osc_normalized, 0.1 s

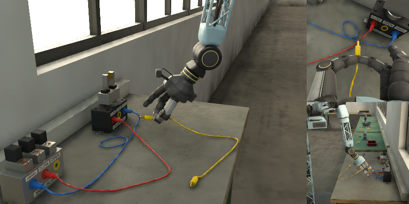R 501 -522 76, 61 0 -80, 5 -100 4, 0, tips 0 -12 157, 30 95 176, 0 10 160, -30 95 176. Camera 499 535 514, 1 -94 -34, -100 -1 0

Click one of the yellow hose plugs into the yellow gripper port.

[0.040, -0.072, -0.016, 0.012, 0.049, -0.095, 1.00, 0.000, 0.000, 0.000, 0.000, 0.000, 0.000, 0.000, 0.000, 0.000, 0.000, 0.000, 0.000]
